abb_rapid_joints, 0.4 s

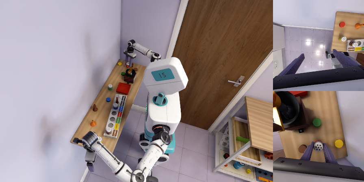R joints 69 87 -66 53 -86 91 -89, 342 -708 53, 7 10 -99, 83 -56 0, 41. L joints 117 62 -92 92 104 -111 33, 441 369 235, 0 0 -100, 0 -100 0, 128. Torso joints 385. Base. Camera 258 752 1335, -2 -65 -76, -99 -7 9
T_ROB_R: MoveAbsJ [68.7,86.8,-66.1,53.3,-85.7,91.3,-89.2], vmax, fine, tool0;
T_ROB_R: g_MoveTo 41.0;
T_ROB_L: MoveAbsJ [117.0,61.9,-92.4,92.5,104.3,-110.7,33.0], vmax, fine, tool0;
T_ROB_L: g_MoveTo 128.0;
Set_torso [385.2];
Set_base [0.0,0.0,0.0];

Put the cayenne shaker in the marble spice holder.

T_ROB_R: MoveAbsJ [72.6,87.0,-61.6,66.5,-88.6,98.2,-75.7], vmax, fine, tool0;
T_ROB_R: g_MoveTo 33.4;
